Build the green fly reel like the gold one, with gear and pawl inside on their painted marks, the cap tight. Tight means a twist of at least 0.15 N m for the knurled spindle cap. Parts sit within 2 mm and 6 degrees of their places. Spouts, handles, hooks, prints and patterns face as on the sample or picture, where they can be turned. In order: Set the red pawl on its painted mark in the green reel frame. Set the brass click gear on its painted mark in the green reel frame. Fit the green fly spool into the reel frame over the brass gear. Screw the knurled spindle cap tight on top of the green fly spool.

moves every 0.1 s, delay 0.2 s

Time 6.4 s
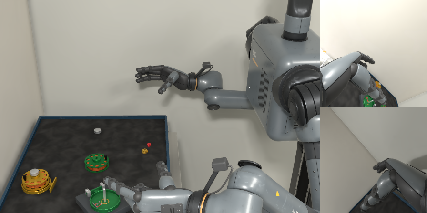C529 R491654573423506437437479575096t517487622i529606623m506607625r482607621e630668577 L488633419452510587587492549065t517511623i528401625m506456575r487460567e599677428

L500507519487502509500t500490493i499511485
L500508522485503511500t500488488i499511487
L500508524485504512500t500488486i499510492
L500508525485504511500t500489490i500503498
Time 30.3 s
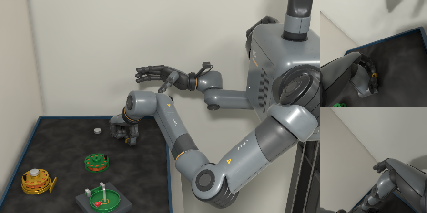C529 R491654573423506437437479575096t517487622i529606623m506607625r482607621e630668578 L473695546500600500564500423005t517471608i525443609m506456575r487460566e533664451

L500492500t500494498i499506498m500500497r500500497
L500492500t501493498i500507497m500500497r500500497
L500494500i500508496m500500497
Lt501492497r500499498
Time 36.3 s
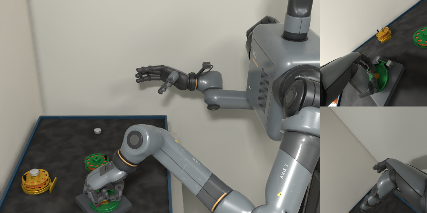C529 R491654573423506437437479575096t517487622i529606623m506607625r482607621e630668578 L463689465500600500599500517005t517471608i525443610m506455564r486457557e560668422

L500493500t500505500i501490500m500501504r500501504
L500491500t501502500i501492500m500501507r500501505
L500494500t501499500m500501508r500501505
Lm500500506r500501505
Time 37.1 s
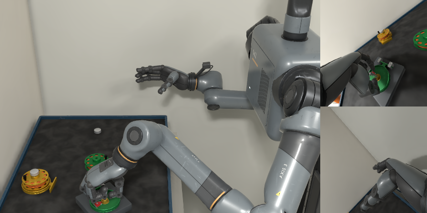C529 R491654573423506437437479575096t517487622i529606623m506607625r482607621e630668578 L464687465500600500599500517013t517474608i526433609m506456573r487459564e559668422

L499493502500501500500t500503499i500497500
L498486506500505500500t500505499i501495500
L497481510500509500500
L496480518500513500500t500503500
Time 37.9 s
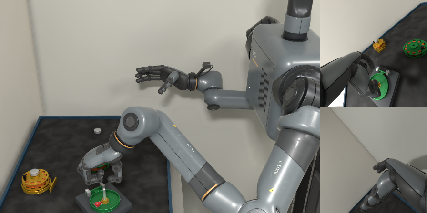C529 R491654573423506437437479575096t517487622i529606623m506607625r482607621e630668577 L461676474500600500600500495020t517479607i526428609m506456574r487459566e550664424

L490500542501519500500
L490504541501519500500
L490508540500519500500
L491514537500518501500
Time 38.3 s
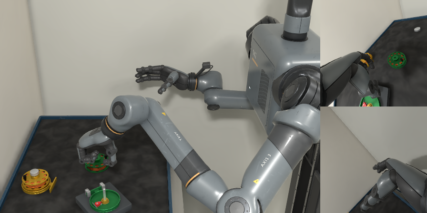C529 R491654573423506437437479575096t517487622i529606623m506607625r482607621e630668577 L457676490501600500595499470020t517479607i526428609m506456574r487459566e542662428

L492518533501517501500
L493519526501514500500
L495518519501510500500
L498513511501506500500
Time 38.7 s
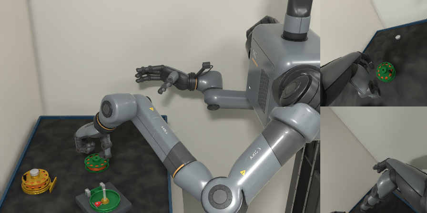C529 R491654574423506437437479575096t517487622i529606623m506607625r482607621e630668577 L453681506500600500584500445020t517479607i526428609m506456574r487459566e536660435

L499508504500503500500
L500503501
hold
hold
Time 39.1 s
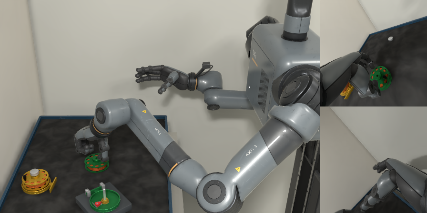C529 R491654573423506437437479575096t517487622i529606623m506607625r482607621e630668577 L451687512501600500577499437020t517479607i526428609m506456574r487459566e534660438

hold
L500501500
L501503501
L501507501
L501509501500500501500
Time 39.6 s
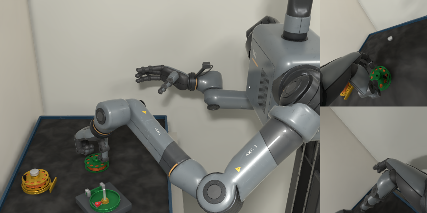C529 R491654573423506437437479575096t517487622i529606623m506607625r482607621e630668578 L451687512500600500577500437020t517479607i526428609m506456574r487459566e534660438

L501509501
L500506500
L500503500
hold
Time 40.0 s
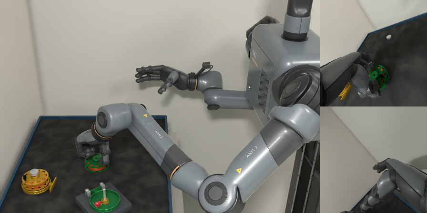C529 R491654573423506437437479575096t517487622i529606623m506607625r482607621e630668578 L452691512500600500577500437020t517479607i526428609m506456574r487459566e535662438

Lt500498500i500502500
Lt500495500i500505500
hold
Li500505500
Li500505500
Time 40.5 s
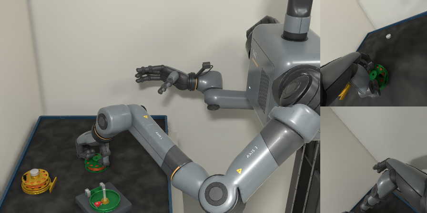C529 R491654573423506437437479575096t517487622i529606623m506607625r482607621e630668578 L452691512500600500577500437017t517477607i526430609m506456574r487459566e535662438

Lt500499500
Lt500498500i500505500
Lt500499500i500502500
Lt501494498i500506497m500500498r500500498
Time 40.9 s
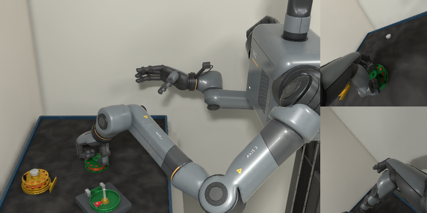C529 R491654573423506437437479575096t517487622i529606623m506607625r482607621e630668578 L452691512500600500577500437011t517474607i526436609m506456574r487459566e535662438

Lt501488495i499511493m500500497r500500497
Lt502486495i499513493
L500497500t502486495i499514493m500500497r500500497
L500493500t503486495m500500497r500500497
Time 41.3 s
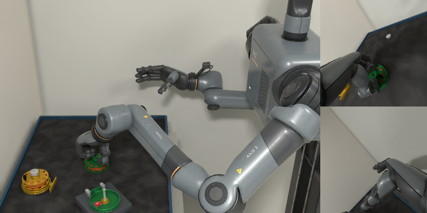C529 R491654573423506437437479575096t517487622i529606623m506607625r482607621e630668578 L452691512500600500577500437008t517472607i525438608m506456572r487459564e535662438

L500491500t504485495i499514493m500500497
L500491500t504485494m500500497r500500497
L500494500
Li499515492m500500497r500499497
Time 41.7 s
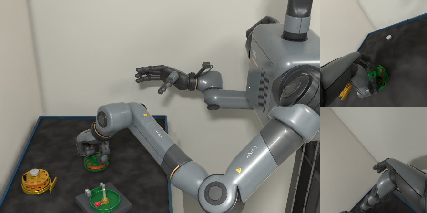C529 R491654573423506437437479575096t517487622i529606623m506607625r482607621e630668578 L452689512500600500577500437008t516472607i525438609m506456569r487459561e535661438

hold
hold
L500496499m500499498r500499498
L501491497500501500500
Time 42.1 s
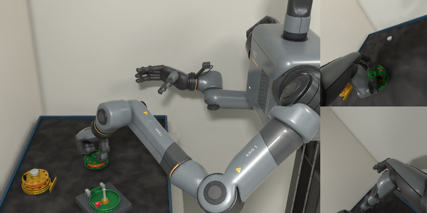C529 R491654573423506437437479575096t517487622i529606623m506607625r482607621e630668578 L452688512500600500577500437007t516471607i525438609m506456566r487458558e535661438

L502481493501502500500
L504472488501503500500
L505462482500504500500
L507457476500505499500
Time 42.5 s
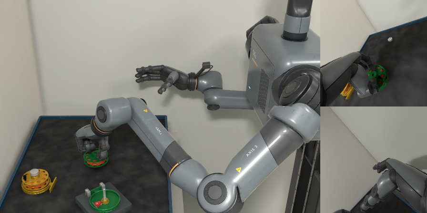C529 R491654574423506437437479575096t517487622i529606623m506607625r482607621e630668578 L452684511500600500577500436008t516471607i525438609m506455564r486458556e534660437

L508461470501506499500
L510470464501506500500
L512482456501506500500
L513492450501506500500
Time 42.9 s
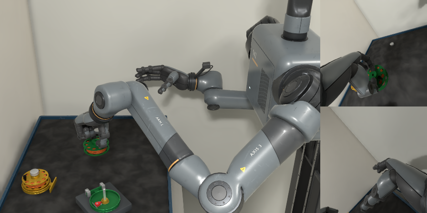C529 R491654574423506436437479575096t517487622i529606623m506607625r482607621e630668578 L455667501500600501572501430008t516471607i525438609m506455564r486458556e534655430

L513500448501506499500
L513505450500506499500
L511509458500505500500
L508510469500504500500
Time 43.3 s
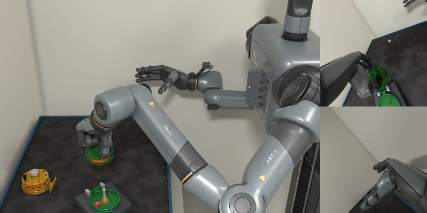C529 R491654573423506436437479575096t517487622i529606623m506607625r482607621e630668578 L460663481500600503565502424008t516471607i525438609m506455564r486458556e543653418

L504508482
L502505492
L500503498
L500501500
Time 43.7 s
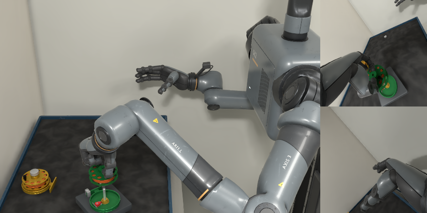C529 R491654573423506436437479575096t517487622i529606623m506607625r482607621e630668578 L464667467500600503561503421008t516471607i525438609m506455564r486458556e551654412

hold
Lt505486494i499515491m500500499
L500500500
L501504499
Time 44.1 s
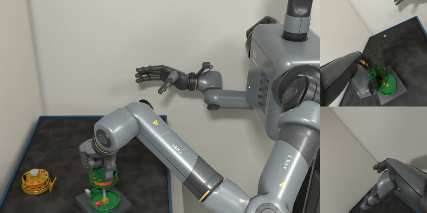C529 R491654573423506437437479575096t517487622i529606623m506607625r482607621e630668578 L464667466500600503561502421008t516471607i525438609m506455564r486458556e552654412

L501508499501501500500
L501511499
L501511499
L501509499
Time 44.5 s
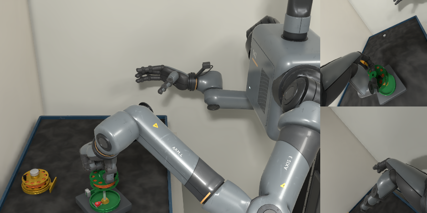C529 R491654573423506437437479575096t517487622i529606623m506607625r482607621e630668578 L464670466500600504560503420008t516472608i525438609m506455563r486458556e553654412

L500507500501500500500
L499505500
L499503500
L499502501
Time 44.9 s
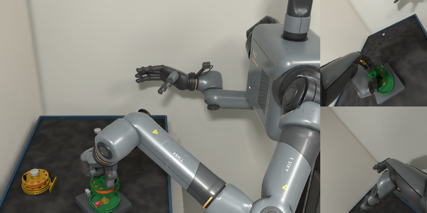C529 R491654573423506437437479575096t517487622i529606623m506607625r482607621e630668578 L464674466500600505560504420008t516472608i525438609m506455563r486458556e554656412

L499502501
L499501500
L499501500
L500502500
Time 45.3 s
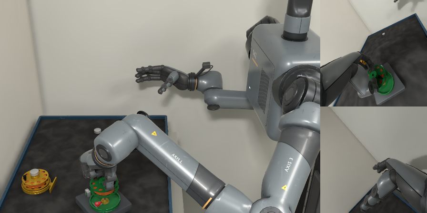C529 R491654573423506437437479575096t517487622i529606623m506607625r482607621e630668578 L464675466500600505560504420008t516472608i525438609m506455563r486458556e554656412

hold
hold
hold
L500505500
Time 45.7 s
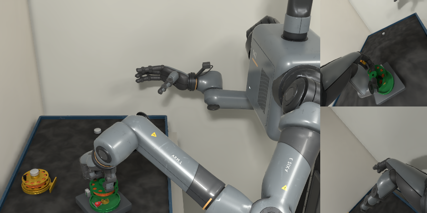C529 R491654573423506437437479575096t517487622i529606623m506607625r482607621e630668578 L464675466500600505560504420008t516472608i525438609m506455563r486458556e554656412

L500511500
L500516500
L500517500
L500513500
L500507500
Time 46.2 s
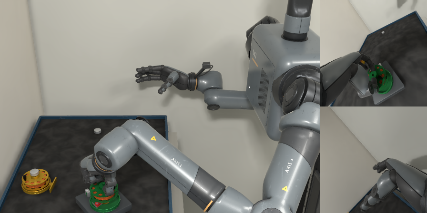C529 R491654573423506437437479575096t517487622i529606623m506607625r482607621e630668578 L464679466500600505560504420008t516472608i525438609m506455563r486458556e555658413

hold
hold
hold
Lt502492498i499508496
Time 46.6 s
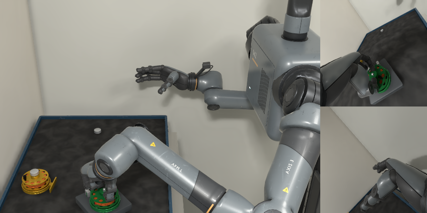C529 R491654573423506437437479575096t517487622i529606623m506607625r482607621e630668578 L464683466500600505560504420008t516472607i525438609m506455563r486458556e556659413

Lt500501500i500501500
Li500499500
Lt500502500i500498500
L500499500t500502500i500498500
L500497500t500503500i500498499
L500493500t501506500i501493499m500501504r500501504
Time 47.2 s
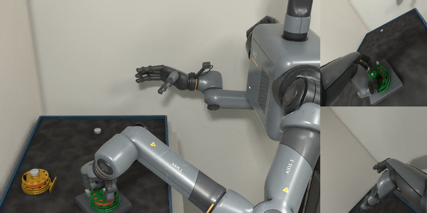C529 R491654573423506437437479575096t517487622i529606623m506607625r482607621e630668578 L464683466500600505560504420011t516473608i525436610m506455563r486458556e556659413

L500491500t501504500m500502507r500502506
Lt501501500i500496500m500501508r500502508
L500498500m500500507
Lm500499505r500500504
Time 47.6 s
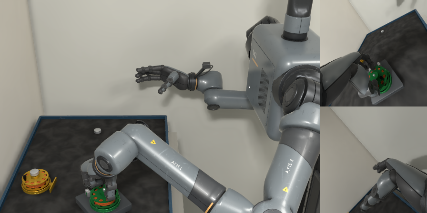C529 R491654573423506437437479575096t517487622i529606623m506607625r482607621e630668578 L464681466500600505560504420018t517478608i526431609m506456567r487459559e556658413

Lr500500503
Lm500500502
L500497502
L500493504t500501500i500499500
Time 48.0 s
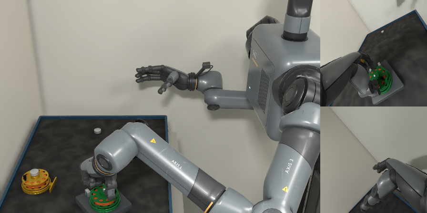C529 R491654573423506437437479575096t517487622i529606623m506607625r482607621e630668578 L464680466500600505560504420018t517477608i526430609m506456574r487460566e556658413

L499486510
L497481518
L494480529499499500500
L493482538
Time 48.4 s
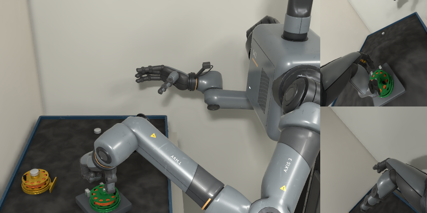C529 R491654573423506437437479575096t517487622i529606623m506607625r482607621e630668578 L463676469500600505560504420018t517478608i526429609m506456575r487460567e554657413

L492487546
L490494551499500500500
L490498553499499500500
L490499554
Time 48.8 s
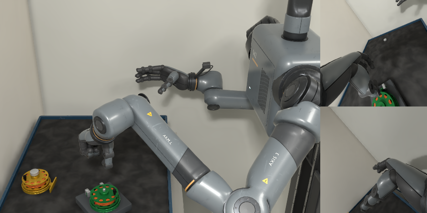C529 R491654573423506437437479575096t517487622i529606623m506607625r482607621e630668577 L460670486500600503561503421019t517478608i526429609m506456575r487460567e544655419

L490500554500499500500
L490500553
L490500553
L490501553500499501500
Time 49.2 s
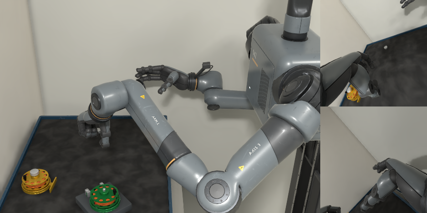C529 R491654573423506437437479575096t517487622i529606623m506607625r482607621e630668577 L455669512501600502562501422019t517478608i526429609m506456575r487460567e530654435

L491505552499499501500
L491511549
L491519546500499500500
L492526544500499500500
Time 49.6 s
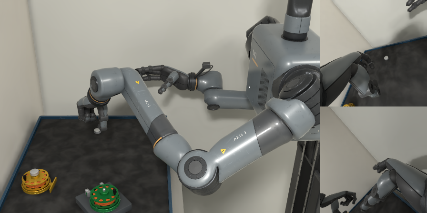C529 R491654573423506437437479575096t517487622i529606623m506607625r482607621e630668577 L451671531501600501563500422019t517478608i526429609m506456575r487460567e523651447

L492530541e493492528
L492532536500499501500e495492526
L493529528e499496525
L496524522
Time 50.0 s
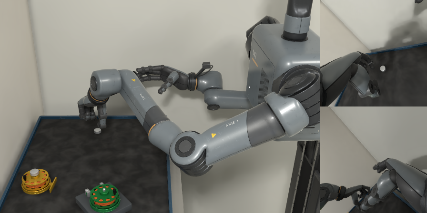C529 R491654574423506437437479575096t517487622i529606623m506607625r482607621e630668577 L447684552501600500563499423019t517478608i526429609m506456575r487460567e519648465

L497516512
L499510505
hold
L500501500
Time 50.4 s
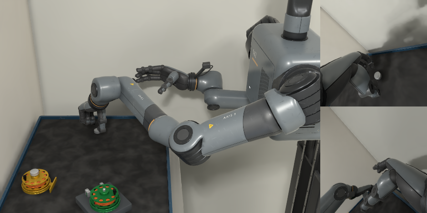C529 R491654574423506437437479575096t517487622i529606623m506607625r482607621e630668577 L446691558501600500564499423019t517478608i526429609m506456575r487460567e519647472

hold
hold
L501500501
L501501501
L501505502
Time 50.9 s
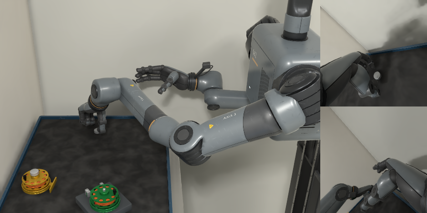C529 R491654573423506437437479575096t517487622i529606623m506607625r482607621e630668577 L446691558500600500564500423019t517478608i526429609m506456575r487460567e520648472

L501508501
L501508501
L500507500
hold
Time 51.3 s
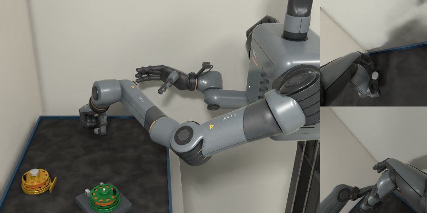C529 R491654573423506437437479575096t517487622i529606623m506607625r482607621e630668577 L446694559500600500564500423019t517478608i526429609m506456575r487460567e520648473

hold
hold
Lt500495500i499505500
hold
Li499505500
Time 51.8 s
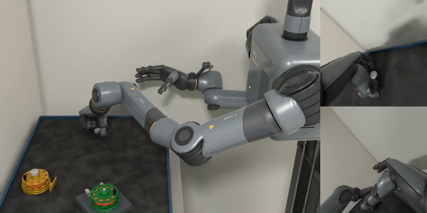C529 R491654573423506437437479575096t517487622i529606623m506607625r482607621e630668577 L446695559500600500564500423018t517478608i526430609m506456575r487460567e520649473

Li499505500
Lt500499500i499505500
Lt500499500i499505500
Li500501500
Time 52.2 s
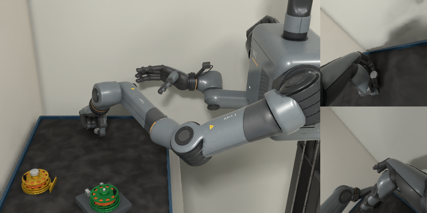C529 R491654573423506437437479575096t517487622i529606623m506607625r482607621e630668577 L446695559500600500564500423010t517473608i526436609m506456575r487460567e520649473

Lt501498498i500503498m500500499r500500499
Lt501493497i499507496m500500497r500500497
Lt501490496i499510494
L500499500m500500497r500500497
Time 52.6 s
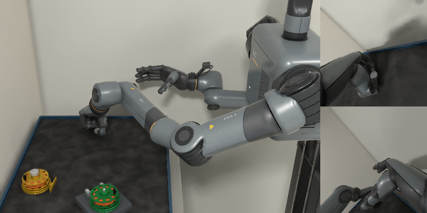C529 R491654573423506437437479575096t517487622i529606623m506607625r482607621e630668577 L446695559500600500564500423009t517473607i525438609m506456574r487460566e520649473

L500495500t502489496i499512495m500500497r500500497
L500492500m500500497r500500497
L501491500m500500497r500500497
L501494500i499512494m500500497r500500497
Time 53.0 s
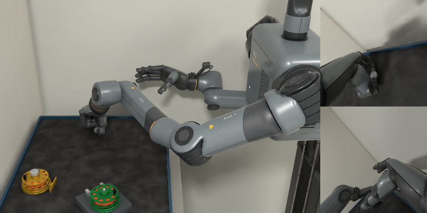C529 R491654573423506437437479575096t517487622i529606623m506607625r482607621e630668577 L446694559500600500564500423007t516472607i525438609m506456570r487460562e520649473

L500497500
Lm500500497r500499497
hold
Lm500500497
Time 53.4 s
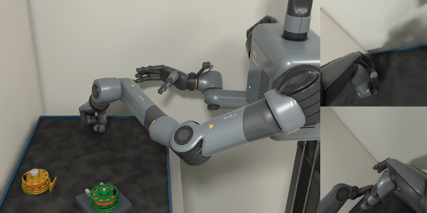C529 R491654573423506437437479575096t517487622i529606623m506607625r482607621e630668577 L446692559500600500564500423007t516472608i525439610m506456567r487460559e520648472

L500498499
L501495497m500499498r500499499
L502489491499499500500
L503483482500498500500e497500479
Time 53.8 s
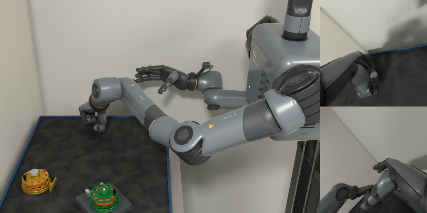C529 R491654573423506437437479575096t517487622i529606623m506607625r482607621e630668577 L446691559500600500564500423007t516472608i525439610m506456564r487459557e520648472

L505476472500497500500e497498468
L507471462500497500500e499498462
L509469456500497500500
L510474452500497499500
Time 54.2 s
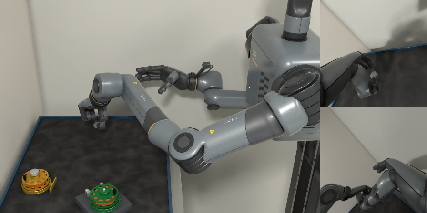C529 R491654574423506436437479575096t517487622i529606623m506607625r482607621e630668578 L448681548500600500567500426008t516472608i525439610m506455563r486458556e519648459

L510481450499497499500
L510488447499497499500
L510494445500497499500
L510498443500497499500
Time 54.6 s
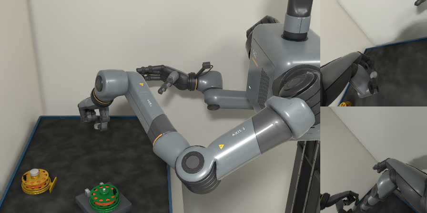C529 R491654573423506436437479575096t517487622i529606623m506607625r482607621e630668578 L452673529500600500570500428008t516472608i525439610m506455563r486458556e522649446

L511500442499497500500
L511500443499496500500
L511501443500496499500
L510503443500497499500
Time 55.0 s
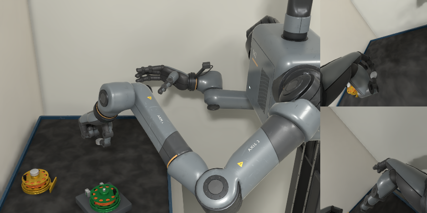C529 R491654573423506436437479575096t517487622i529606623m506607625r482607621e630668578 L457672505499600500573500432008t516472608i525439610m506455563r486458556e532651429

L510504444500497499500
L510506446500497500500
L509507452499497500500
L508508462
